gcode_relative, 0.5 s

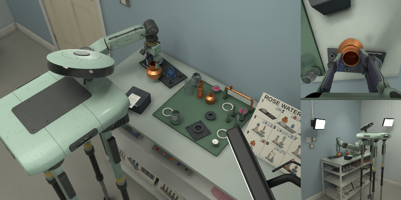R 660 209 135, -1 -1 -100, 0 100 -1, 46. Base. Camera -257 -909 1442, 41 53 -75, 74 -67 -7

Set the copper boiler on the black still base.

G91 G1 X77.4 Y84.7 Z4.3 A0.0 B0.0 C0.0 S36.1
